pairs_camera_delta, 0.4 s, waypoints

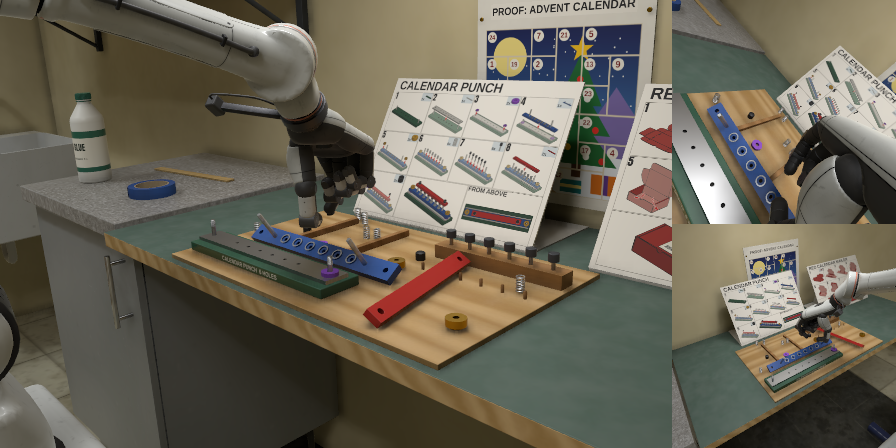R -17 -4 1030, 9 94 32, 37 -33 87, 20, tips 24 38 155, 24 95 156, 9 62 105, -14 57 94, -30 55 84. Base. Camera 1229, -5 -96 -28

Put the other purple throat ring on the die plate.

position x=-4 y=+2 z=+61 rotation rx=-1.0 ry=-24.3 rz=-6.3 grip=-1 thumb thumb_x=+0 thumb_y=+0 thumb_z=+0 index index_x=+0 index_y=+0 index_z=+0 middle middle_x=+0 middle_y=+0 middle_z=+0 ring ring_x=+0 ring_y=+0 ring_z=+0 little little_x=+0 little_y=+0 little_z=+0 | base forward=+0 left=+0 turn_left=+0.0
